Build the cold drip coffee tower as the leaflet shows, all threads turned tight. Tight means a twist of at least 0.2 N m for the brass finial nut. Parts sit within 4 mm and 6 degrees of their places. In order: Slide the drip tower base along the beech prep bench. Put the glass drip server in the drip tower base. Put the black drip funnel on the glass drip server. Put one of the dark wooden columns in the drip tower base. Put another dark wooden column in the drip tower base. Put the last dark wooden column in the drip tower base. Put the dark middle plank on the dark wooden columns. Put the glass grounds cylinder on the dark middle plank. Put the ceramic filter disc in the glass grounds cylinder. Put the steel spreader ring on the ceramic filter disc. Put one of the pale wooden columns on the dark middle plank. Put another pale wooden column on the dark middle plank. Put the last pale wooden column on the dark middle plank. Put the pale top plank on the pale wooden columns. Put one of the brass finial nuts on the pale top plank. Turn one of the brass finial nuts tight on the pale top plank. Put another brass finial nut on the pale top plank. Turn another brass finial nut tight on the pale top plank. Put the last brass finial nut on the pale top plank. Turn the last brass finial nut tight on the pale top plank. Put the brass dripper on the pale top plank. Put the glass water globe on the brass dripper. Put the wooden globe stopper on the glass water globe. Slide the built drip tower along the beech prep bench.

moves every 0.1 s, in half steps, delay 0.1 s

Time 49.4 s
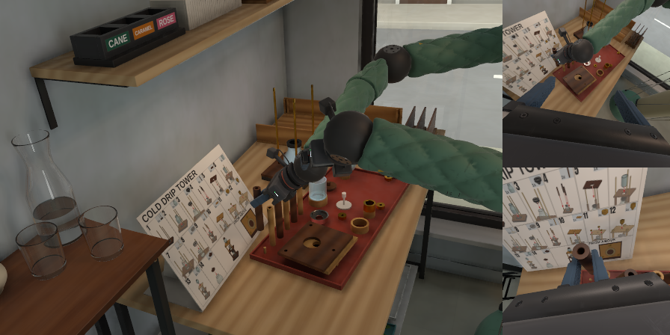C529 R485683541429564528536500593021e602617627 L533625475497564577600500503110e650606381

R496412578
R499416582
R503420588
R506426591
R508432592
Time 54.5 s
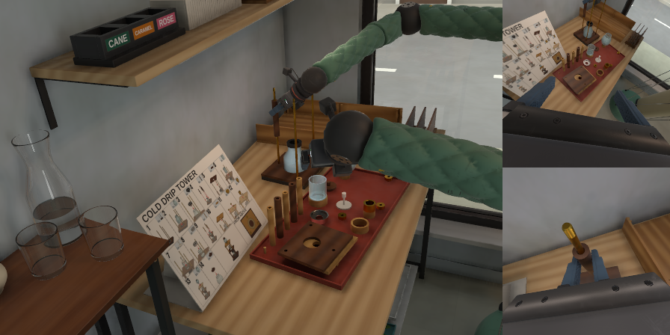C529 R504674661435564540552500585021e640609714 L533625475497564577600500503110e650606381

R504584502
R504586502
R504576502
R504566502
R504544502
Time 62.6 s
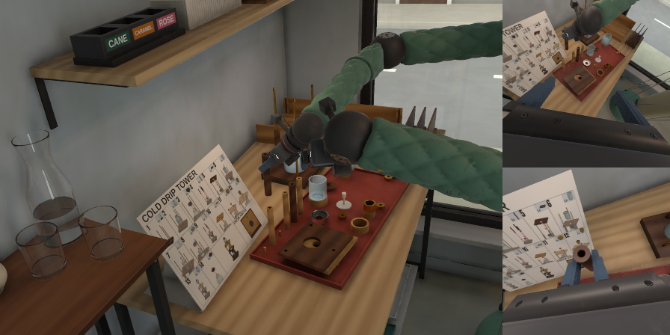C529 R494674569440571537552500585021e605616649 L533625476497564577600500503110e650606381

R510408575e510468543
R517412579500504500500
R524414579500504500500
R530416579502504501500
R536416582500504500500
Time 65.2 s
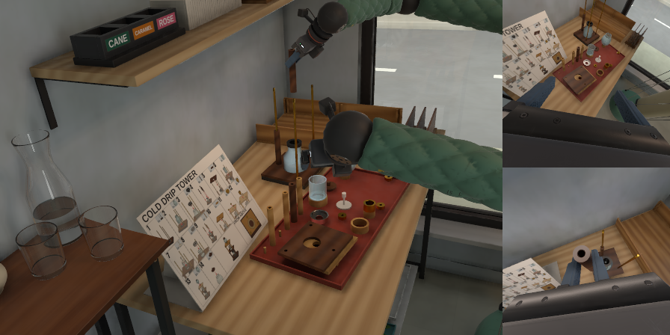C529 R520619631443571542559500581021e634588705 L533625475497564577600500503110e650606381

R502530505498500499500
R502532505
R501524503
R502522501
R504528502
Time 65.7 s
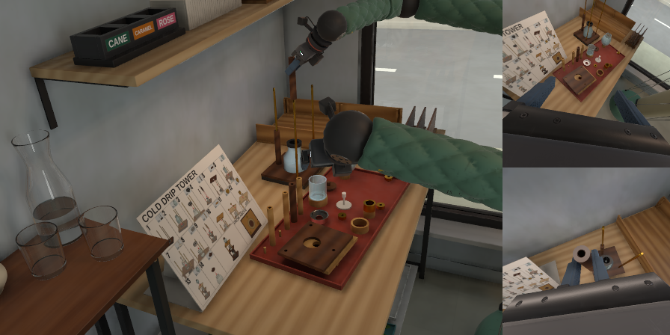C529 R520626631443571541559500581021e634591705 L533625476497564577600500503110e650606381

R504546502
R503566503
R503578503
R504584502
R504588502
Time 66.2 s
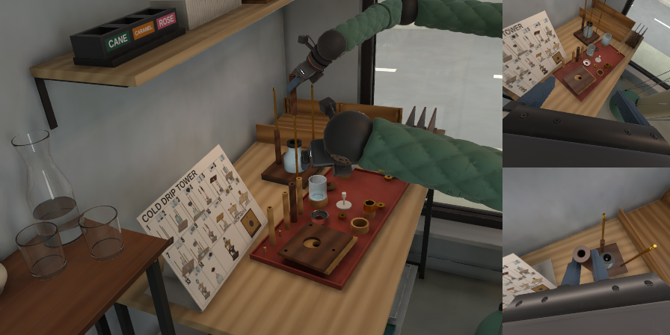C529 R520644631443571541559500581021e633600706 L533625476497564577600500503110e650606381

R504584502
R504586502
R504586502
R504588502
R502586501
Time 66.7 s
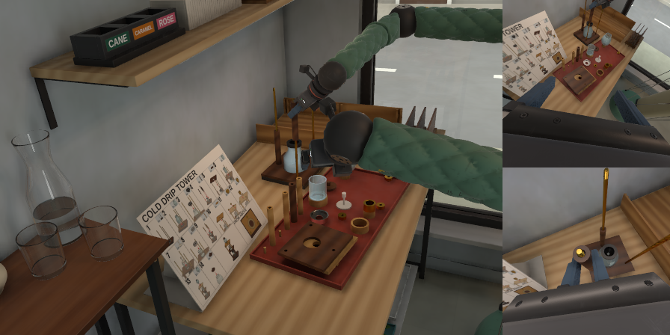C529 R520667631443571541559500581021e632612705 L533625475497564577600500503110e650606381

R502584501
R504584502
R503586503
R503584503
R504576502
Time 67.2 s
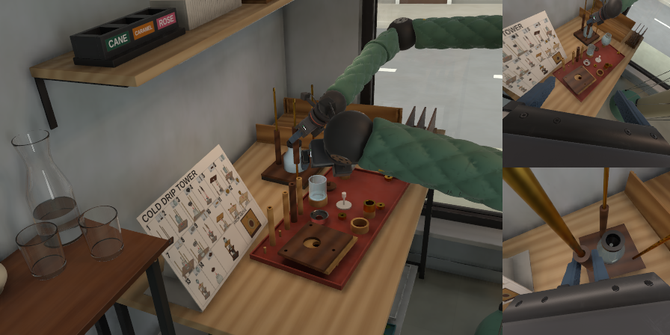C529 R520690631443571541559500581021e632623703 L533625475497564577600500503110e650606381

R504566502
R502546501
R502528501
R504510502
hold
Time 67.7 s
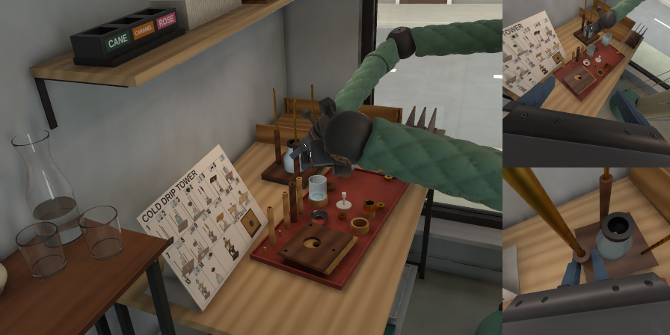C529 R520702631443571541559500581021e631628702 L533625475497564577600500503110e650606381

hold
hold
R502498501501500498511
hold
hold
hold
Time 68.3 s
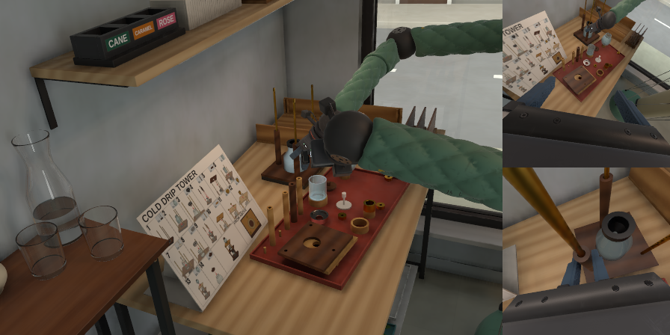C529 R520702631444571542559499581032e631628701 L533625475497564577600500503110e650606381

hold
hold
R510488497
R520476489
R530462480
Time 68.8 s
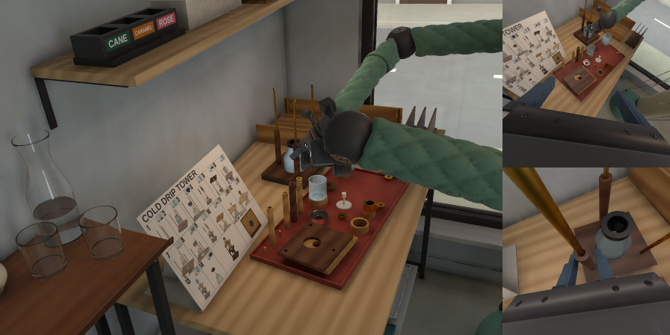C529 R521701630444571541559500581032e631628702 L533625476497564577600500503110e650606381

R536456471
R532456453
R527464424500498500500
R519474402500496500500
R510484392500496500500
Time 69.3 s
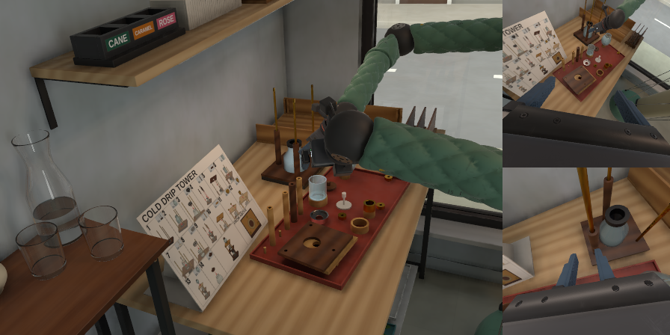C529 R528691617443571541558500582032e629624699 L533625475497564577600500503110e650606381

R503490387499496502500
R498494389499496502500
R496498384500494500500e452522402
R494498387500494500500
R495500392
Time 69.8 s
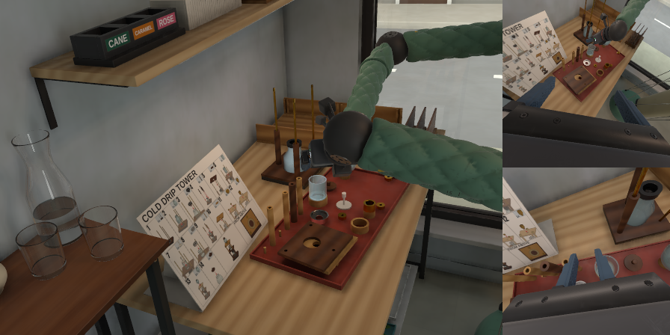C529 R527690584441571538554500584032e615627675 L533625475497564577600500503110e650606381

R496496394499496502500
R499494407
R503492434500496500500
R504492463
hold
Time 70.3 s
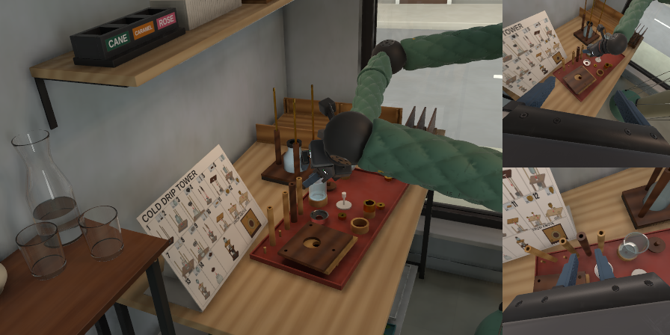C529 R527690563440571537552500586032e609627658 L533625475497564577600500503110e650606381

hold
R503496503
hold
hold
hold
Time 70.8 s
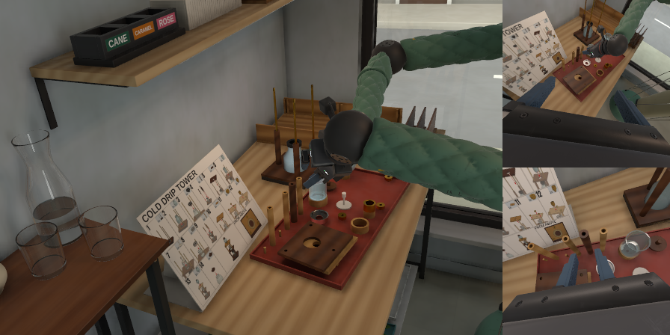C529 R527690563440571536552500586032e609627658 L533625476497564577600500503110e650606381

hold
hold
R492508510501500503500
R480522518
R466540525e503536488
R459548531e502538486
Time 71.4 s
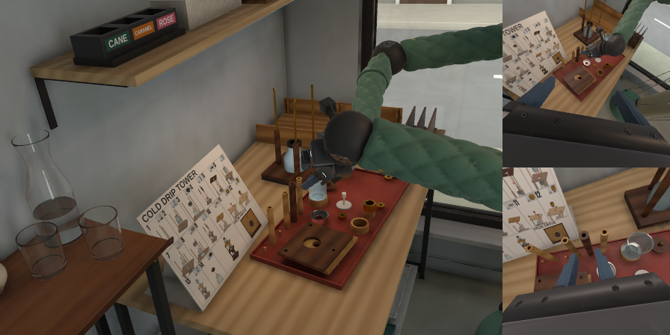C529 R524692564439570537552500586032e609628658 L533625475497564577600500503110e650606381

R457554530
R461544527
R472534521
R481522514
R492510508
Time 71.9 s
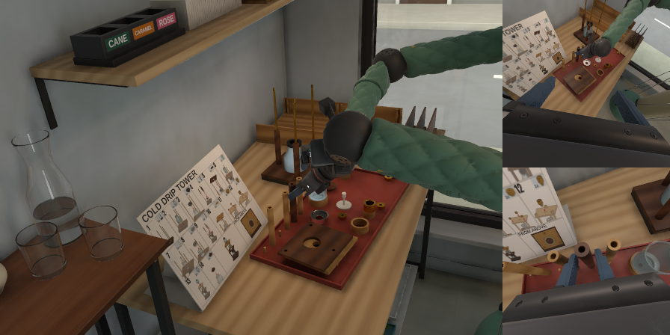C529 R513705571439570537552500586032e610635657 L533625475497564577600500503110e650606381

hold
hold
R502496501500500500481
hold
hold
hold
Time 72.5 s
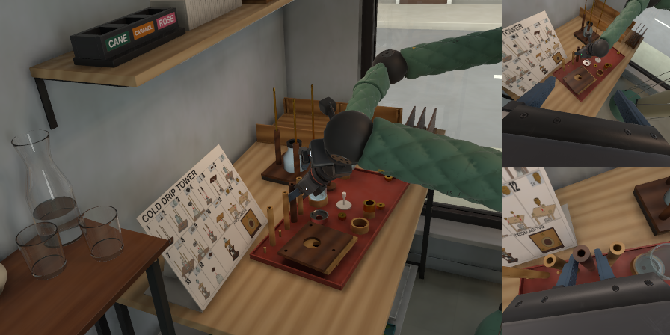C529 R512706571439570537552500586021e610635657 L533625475497564577600500503110e650606381

hold
hold
R504474502
R504448502
R501428503
R503420503
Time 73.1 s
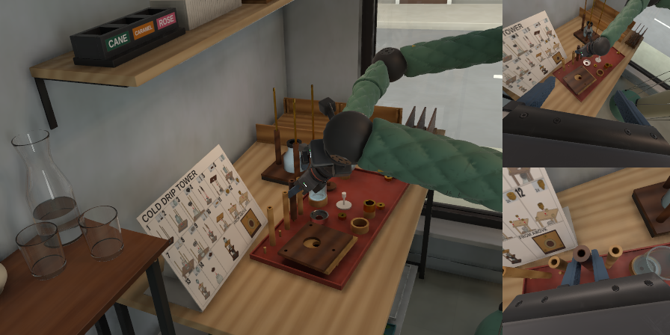C529 R513702571439570537552500586021e609632658 L533625476497564577600500503110e650606381

R502404505
R504390506e494456500
R506382511e498458506
R509384519e501452513
R513390536500502500500e505450524
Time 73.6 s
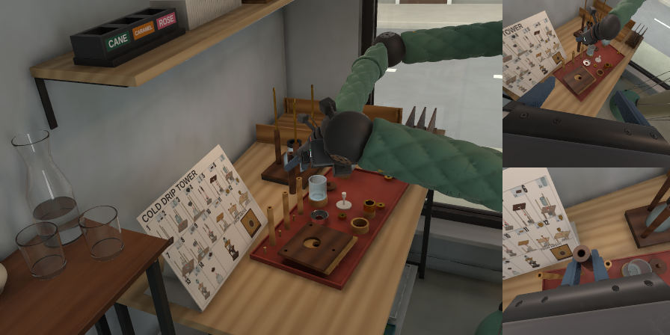C529 R513677573439570537551500586021e609620662 L533625475497564577600500503110e650606381

R518398551500504500500
R523410570500506500500
R528424585500508500500
R530434596500510500500
R531440599500510500500
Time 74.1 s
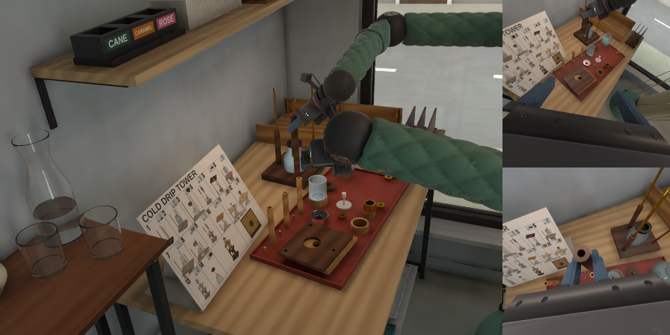C529 R518651590441570539555500583021e616605680 L533625476497564577600500503110e650605381

R532440602500510500500
R532444602501512498500e535486558
R531442604500512500500
R530444601500510500500
R529444603500508500500
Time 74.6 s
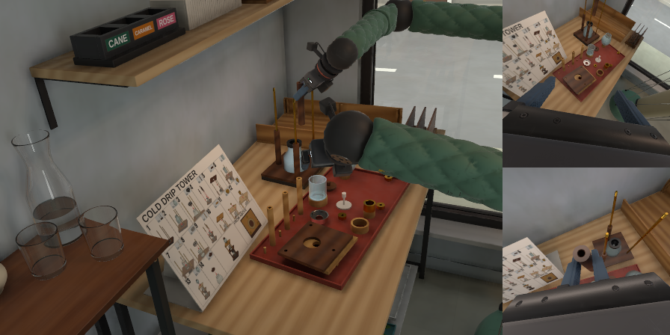C529 R526636616445570544563500578021e628598699 L533625475497564577600500503110e650606381

R530448601500506500500
R531446604500504500500
R531448604
R531448604
R531456599
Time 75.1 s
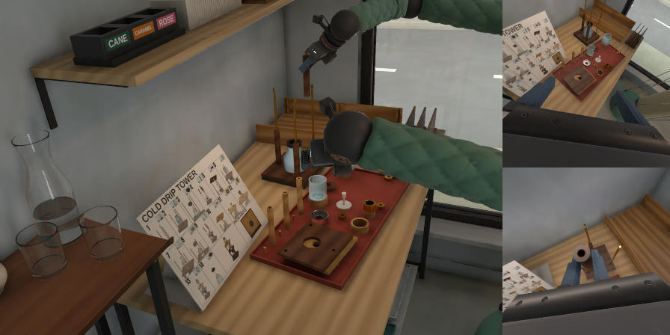C529 R533623642446570546565500576021e645593717 L533625476497564577600500503110e650606381

R527464591
R523476576
R514492549500502500500
R507508525
hold
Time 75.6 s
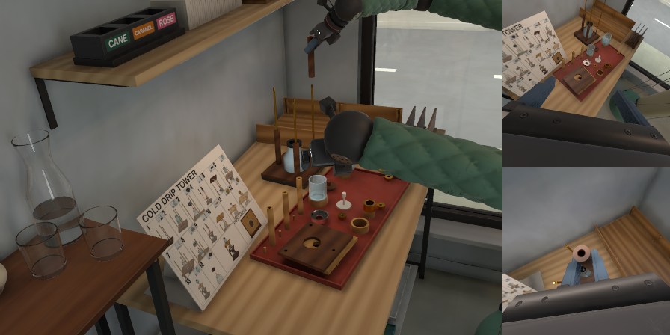C529 R538617661447571547566500575021e655592726 L533625476497564577600500503110e650606381

hold
hold
hold
hold
hold
